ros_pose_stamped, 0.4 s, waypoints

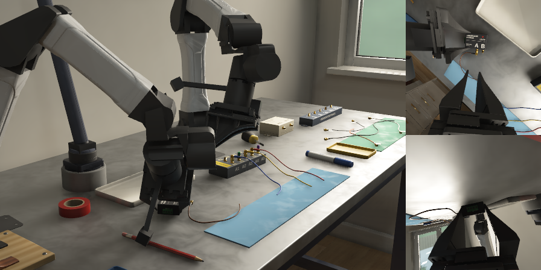R 262 17 16, -48 60 -64, -80 -59 5, 45. L 275 113 124, 7 -39 -92, -45 81 -38, 22. Camera 920 -605 417, -65 71 -27, 74 67 0
right_pose: {position: {x: 0.2623, y: 0.0171, z: 0.0161}, orientation: {x: -0.803, y: 0.418, z: 0.390, w: 0.170}}
right_gripper: {position: 0.0447}
left_pose: {position: {x: 0.2754, y: 0.1133, z: 0.1238}, orientation: {x: 0.234, y: -0.951, z: 0.204, w: 0.014}}
left_gripper: {position: 0.0216}

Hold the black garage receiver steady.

right_pose: {position: {x: 0.2649, y: 0.0167, z: 0.0232}, orientation: {x: -0.820, y: 0.401, z: 0.361, w: 0.189}}
right_gripper: {position: 0.0347}
left_pose: {position: {x: 0.2755, y: 0.1133, z: 0.1238}, orientation: {x: 0.234, y: -0.951, z: 0.204, w: 0.014}}
